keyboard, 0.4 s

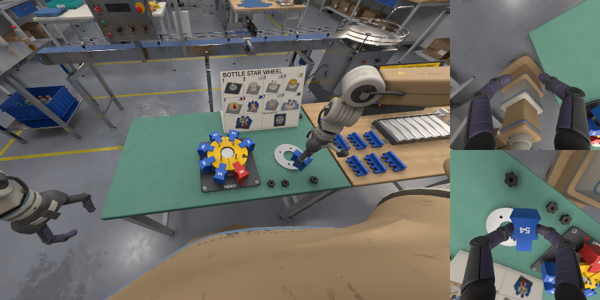R 312 502 314, 1 100 0, -80 1 -60, 32, tips 0 -25 145, 0 23 146. L -412 467 85, 0 100 0, 29 0 96, 47, tips 0 32 146, 0 -32 146. Base. Head -17 54. Camera 620, 0 81 58, 100 0 0

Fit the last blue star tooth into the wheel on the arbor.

R> a101 r24 w15 q19 x15
